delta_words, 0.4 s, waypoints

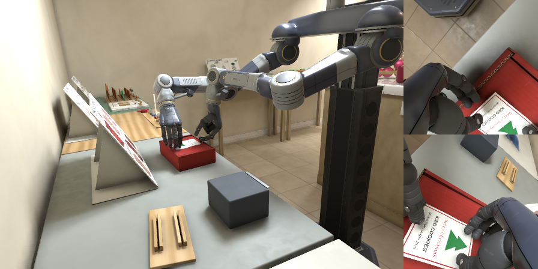R -116 324 944, -1 100 -1, 29 0 -96, 30, tips 15 24 125, 21 68 125, 4 69 125, -12 68 122, -28 70 109. L -27 316 987, -76 63 -18, -60 -78 -19, 15, tips 15 -32 124, 23 -62 126, 6 -61 125, -10 -40 66, -22 -39 59. Base. Camera 397, -2 30 95, 100 6 0

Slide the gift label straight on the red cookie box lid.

R right 1 down 2 away 2 tipaway 0 close 6t500505499i500499500m500501501r500500500l500501500 L right 4 up 3 near 1 tipaway 0 open 31t500518500i500482500m500482500r500500499l500500499 B500500500
